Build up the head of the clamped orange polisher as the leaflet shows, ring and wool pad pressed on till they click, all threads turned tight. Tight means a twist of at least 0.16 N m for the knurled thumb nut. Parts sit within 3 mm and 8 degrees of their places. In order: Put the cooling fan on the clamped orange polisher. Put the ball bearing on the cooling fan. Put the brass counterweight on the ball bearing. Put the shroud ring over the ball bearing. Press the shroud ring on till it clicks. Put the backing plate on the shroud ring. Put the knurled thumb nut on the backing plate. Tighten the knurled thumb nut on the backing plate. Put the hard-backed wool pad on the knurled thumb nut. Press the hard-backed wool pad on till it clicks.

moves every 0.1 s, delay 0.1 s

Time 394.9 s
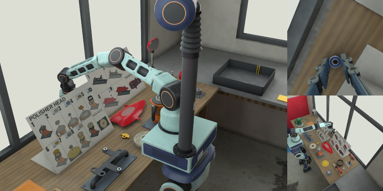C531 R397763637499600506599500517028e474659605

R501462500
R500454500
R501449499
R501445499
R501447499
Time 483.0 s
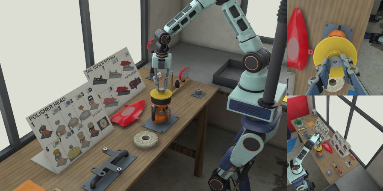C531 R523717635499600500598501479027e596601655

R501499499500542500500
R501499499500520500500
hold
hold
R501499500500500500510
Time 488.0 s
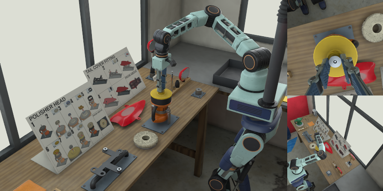C531 R523716635500600501439500421028e591638690

R500500500500551501500
R500500500500551501500
R500500500500552501500e503485493
R501500500500553501500
R501500501500552501500
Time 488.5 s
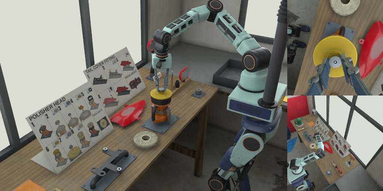C531 R523717635500600500400500506027e593629686

R501500501500551501500
R501500501500552500500
R501500500500552500500
R502500500501551500500e502484486
R502500500500551500500
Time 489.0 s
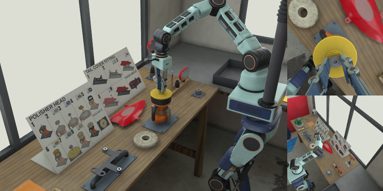C531 R522717635499600500449500586027e594619679

R502500500500552500500
R502500500500552500500
R502500500500549500500
R502500500500538500500
R502500500500528499500
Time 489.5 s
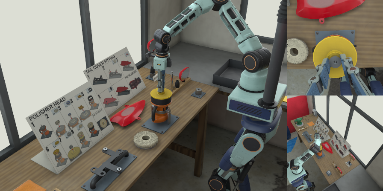C531 R522717635499600500540501592027e595611670

R502499499500522499500
R502499499500520500500
R502499499501520500500
R502499499500520500500
R500500500500500500500
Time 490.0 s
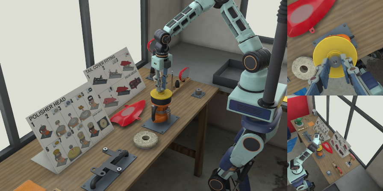C531 R522717635499600500576501565028e596607665

hold
hold
hold
hold
R500500500500500500504
R500500500500503500500
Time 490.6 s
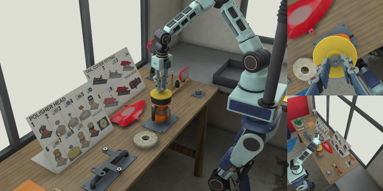C531 R523717635499600500576501565027e596607665

R500500500500506500500
R500500500500508500500
R500500500500509500500
R500500500500509500500
R500500500500509500500
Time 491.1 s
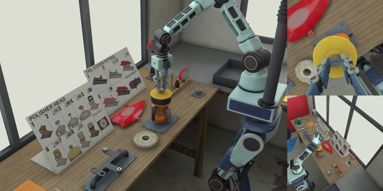C531 R523717635499600500582501557027e596606664

hold
hold
hold
R500500500500502500516
hold
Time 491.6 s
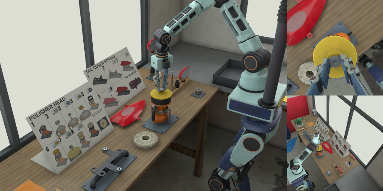C531 R523717635499600500586501551028e595606663

hold
hold
hold
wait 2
R501487500501498500540
R503474498501496501540
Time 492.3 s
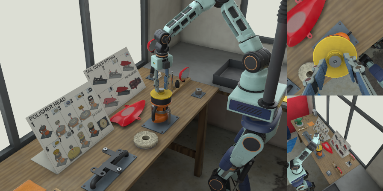C531 R523716635499600500586500550043e596605663

R506467492502491502540
R507468486504486502540
R496478476504484503540
R485491467503483503540
R476498462503482504540
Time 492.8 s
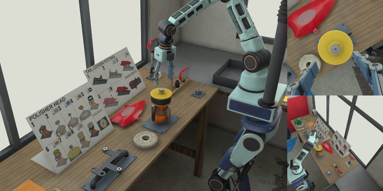C531 R523702627494600505573501568100e601599656

R474500461503483504531
R475500461503483505500
R475502462503483505500e476511490
R477505465503482505500
R480510469502482505500
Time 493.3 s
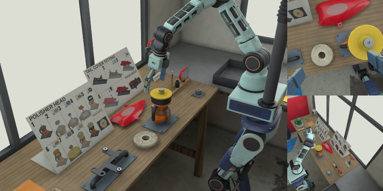C531 R511702608485599507550501586138e589603651

R483514474501483506500
R485519477501483506500
R487524481501482506500
R490528484501482506500
R493533489500483506500
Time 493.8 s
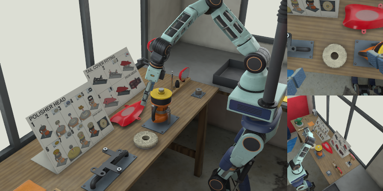C531 R503711594474596504519501598138e580609647

R496538493499483506500
R498542497499483506500
R500545499499483506500
R500546499499482506500e487521510
R501546500499482505500e486524510
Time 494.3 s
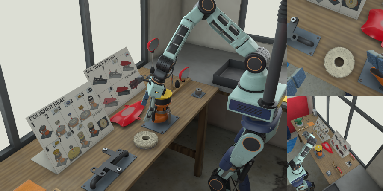C531 R500734590463593493484501599138e572620650

R501546500499485505500e485525507
R501544500500487504500e485526506
R501535500500492503500
R500524501
R500512500
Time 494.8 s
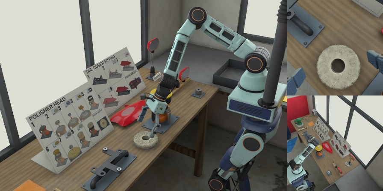C531 R500756590460590484461499592138e565632653

R500504500500500500500
hold
R500500501
R500501501
R500508501
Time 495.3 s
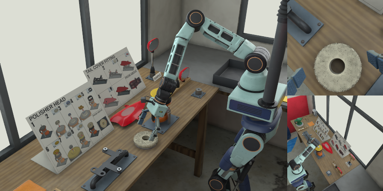C531 R500758590459590483461500592138e564633653

R501516501
R501517500
R500515500499500500500
R500513500
R500514500
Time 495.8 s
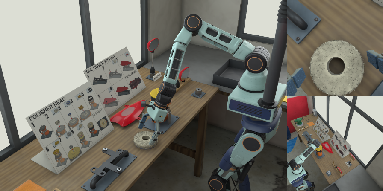C531 R500766590460590483461500592138e562639654

R500513500
R500512500
R500507500
hold
hold
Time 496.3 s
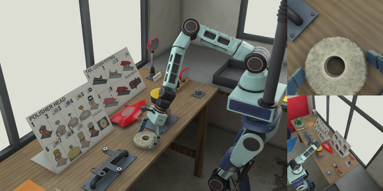C531 R500771590460590483462500592138e560645655

hold
R500500500500500500476
hold
hold
hold
hold
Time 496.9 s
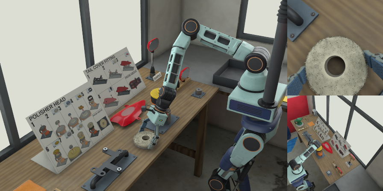C531 R500771590460590483462500592123e560645655

hold
hold
R500500500
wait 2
R500487500
R500473500
R500461500500503500500
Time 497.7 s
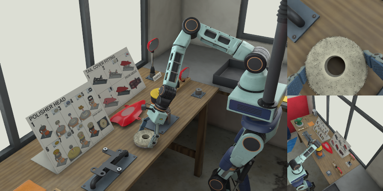C531 R500767590459590483461500592123e560643655

R500453500500505500500e517462494
R499449500501507500500e520461493
R500448501501508500500e521463492
R500449501500509499500
R502449504500510499500
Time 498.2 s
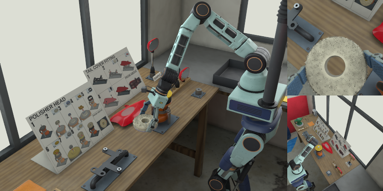C531 R501741590457590488472500596123e570623652

R505450510500511500500
R510452517500511500500
R515459526500511500500e536472506
R519466532500511500500e538475507
R522473538500510499500
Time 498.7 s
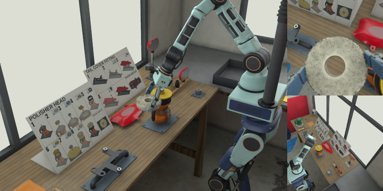C531 R506716599456589496492500600123e587605651

R525479541501510499500
R526484543501510499500
R527485544500510500500
R527485545500509500500e544486501
R524489542500509499500e536491501
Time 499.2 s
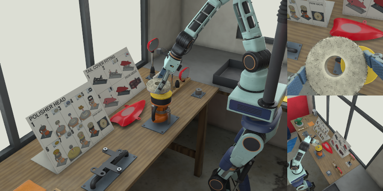C531 R519706622455589504510500599123e611593652

R511506533500510499500
R498523523500509499500
R493527511501506500500
R496522504501503500500
R499511500
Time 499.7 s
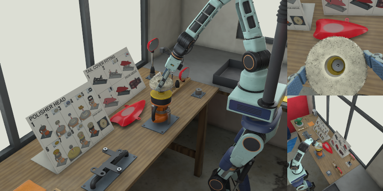C531 R521713635457590511524500597123e612592653

R500504500
hold
hold
R500500500
R500502501
R501504502
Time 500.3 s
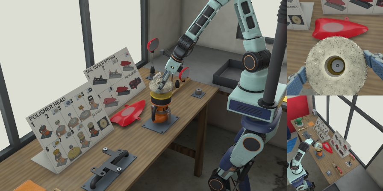C531 R521715635457590511524500597123e611593653

R501505502
R501504501
R500505500
R500505500
R500506500
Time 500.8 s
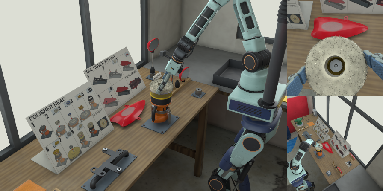C531 R522717636457590511524500597123e609594653

R500505500
R500505500
R500505500
R500505500
R500505500
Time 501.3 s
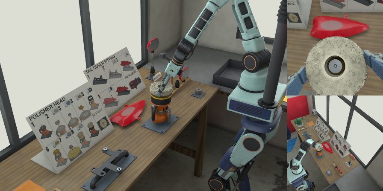C531 R522720636457590511524500597123e608594654

R500506500
R501506500
hold
hold
hold
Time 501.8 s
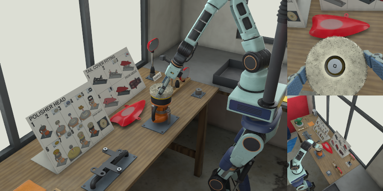C531 R522723636457590511524500597123e606596654

R500500500500500500510
R500500500500500500509
hold
hold
R500494500
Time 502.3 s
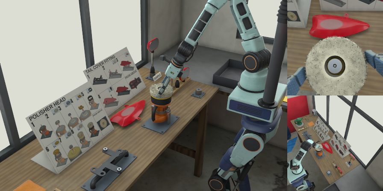C531 R522723636457590511524500597132e606596654

R500483501
R500476500
R502476499
R502483499
hold
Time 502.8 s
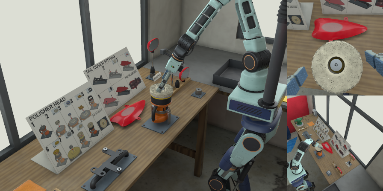C531 R522713635457590511524500597132e613592651

hold
hold
R500500500500500500460
R500500500500500500460
R500500500500500500460
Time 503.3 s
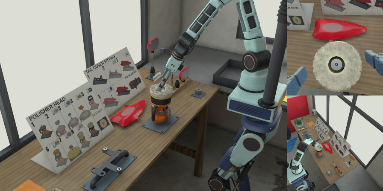C531 R523712635457590511524500597128e614591651

R500500500500500500460
R500500500500500500465
hold
hold
hold
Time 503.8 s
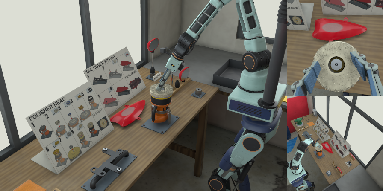C531 R522712635457590511524500597076e614591651

R500502500
R500507500
R500510500
R500511500
R501512500
hold
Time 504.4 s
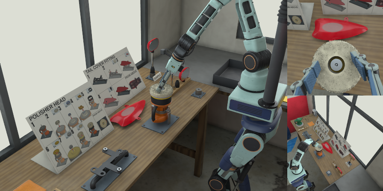C531 R522714635457589511524500597077e612592651

R500509501500501499504
R500505501
R501499501
R501494501
R500492501
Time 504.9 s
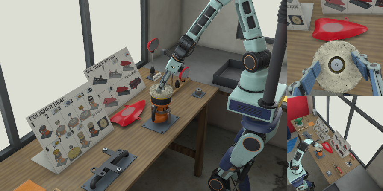C531 R522714635457590511525500597082e613591650

R500495500
hold
hold
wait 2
R500500499
hold
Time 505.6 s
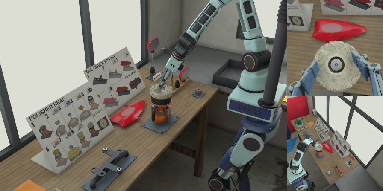C531 R522712635457590511525500597082e614591650

hold
hold
R504489499500500500540
R508477498500500500540e523492495
R512469498500500500540e530490492
R513468498500500500540
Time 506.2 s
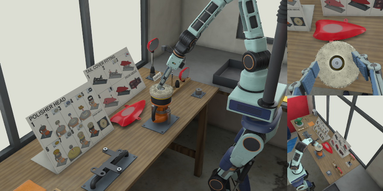C531 R525706634457589511525500597082e623588647

R512472497500500499540
R510479497500500499540
R505487499499500500540
R501495500500500500537
hold
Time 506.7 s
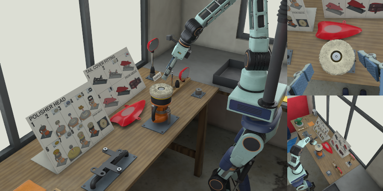C531 R530694633457590511525500597114e632586646

hold
hold
hold
hold
hold
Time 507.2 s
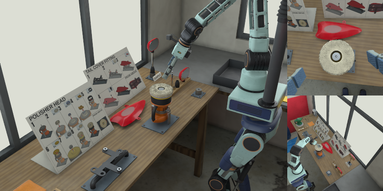C531 R530694633457590512525499597138e632586646

hold
hold
hold
hold
hold
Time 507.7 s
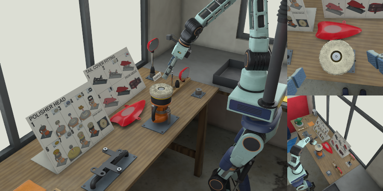C531 R530694633457590512525499597138e632586646

done
